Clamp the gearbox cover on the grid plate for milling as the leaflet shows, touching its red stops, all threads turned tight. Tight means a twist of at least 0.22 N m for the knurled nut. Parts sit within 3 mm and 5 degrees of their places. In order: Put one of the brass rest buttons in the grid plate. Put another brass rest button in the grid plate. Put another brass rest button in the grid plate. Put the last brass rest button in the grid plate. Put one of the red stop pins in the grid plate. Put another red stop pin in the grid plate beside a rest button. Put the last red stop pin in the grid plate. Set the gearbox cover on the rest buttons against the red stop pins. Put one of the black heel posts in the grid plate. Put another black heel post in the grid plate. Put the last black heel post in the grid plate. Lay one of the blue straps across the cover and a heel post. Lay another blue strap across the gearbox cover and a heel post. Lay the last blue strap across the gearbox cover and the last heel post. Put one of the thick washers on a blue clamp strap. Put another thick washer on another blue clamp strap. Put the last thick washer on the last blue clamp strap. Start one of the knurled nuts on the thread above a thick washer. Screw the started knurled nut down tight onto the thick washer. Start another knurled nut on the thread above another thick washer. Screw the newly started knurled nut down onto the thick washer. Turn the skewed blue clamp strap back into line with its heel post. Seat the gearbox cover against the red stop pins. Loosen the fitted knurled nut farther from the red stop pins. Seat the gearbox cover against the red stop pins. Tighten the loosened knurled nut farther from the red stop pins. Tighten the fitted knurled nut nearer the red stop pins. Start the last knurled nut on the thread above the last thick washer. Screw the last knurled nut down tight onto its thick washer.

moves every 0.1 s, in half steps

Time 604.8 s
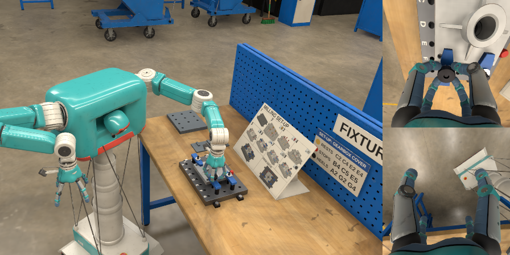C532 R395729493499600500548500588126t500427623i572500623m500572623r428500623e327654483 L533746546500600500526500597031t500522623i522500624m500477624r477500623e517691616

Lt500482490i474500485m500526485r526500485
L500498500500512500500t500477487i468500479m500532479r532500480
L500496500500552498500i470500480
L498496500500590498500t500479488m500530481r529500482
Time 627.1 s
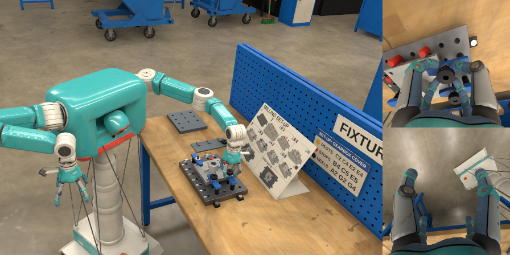C532 R395729493499600500548500588126t500427623i572500623m500572623r428500623e327655483 L552746554500600500580500440041t500527623i528500623m500473623r473500623e518689618

L500498502500390500500
L498498502500390500500
L498496502500390500500
L498496500500390500500
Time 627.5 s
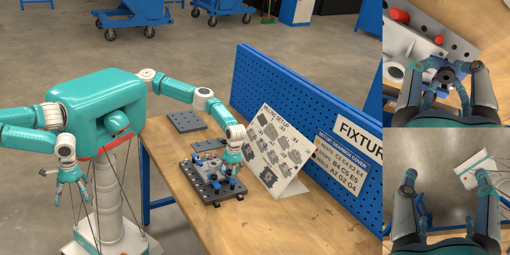C532 R395729493499600500548500588126t500427623i572500623m500572623r428500623e327655483 L551746554500600500596500527041t500527623i528500623m500473623r473500623e518689618

L500496500500390500500
L498498500500392500500
L498498500500398500500
L498498502500436500500
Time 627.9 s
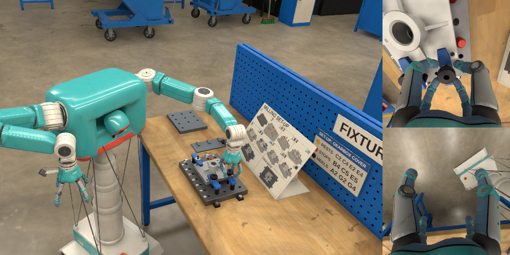C532 R395729493499600500548500588126t500427623i572500623m500572623r428500623e327655483 L552746554500600500548500588041t500527623i528500623m500473623r473500623e518689618

L498496502500476500500
hold
hold
Lt500495500i496500500m500503500r504500500
Lt500494500i495500500m500504500
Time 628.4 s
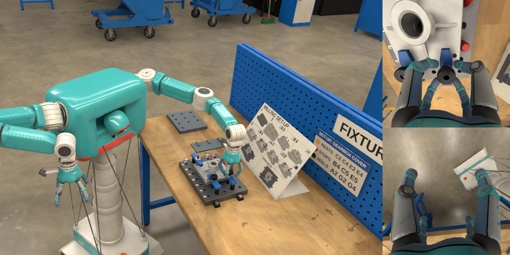C532 R395729493499600500548500588126t500427623i572500623m500572623r428500623e327655483 L551746554500600500539500592040t500527623i527500623m500473623r473500623e518689618

Li495500500m500504500r505500500
Lt500494500i495500500m500504500r505500500
Lt500499500i495500500m500504500r505500500
Li494500500m500504500r501500500
Lt500494497i493500497m500506498r506500497
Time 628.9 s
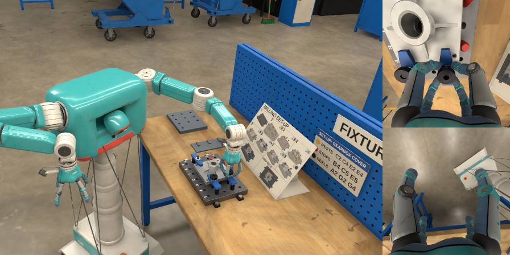C532 R395729493499600500548500588126t500427623i572500623m500572623r428500623e327655483 L551746554500600500539500592031t500522624i522500624m500478623r478500624e518689618

Lt500484493i481500491m500518492r519500491
L500498500t500476487i471500481m500528483r530500482
Lt500475486i468500479m500531480r532500480
L498492498500508500500t500477486
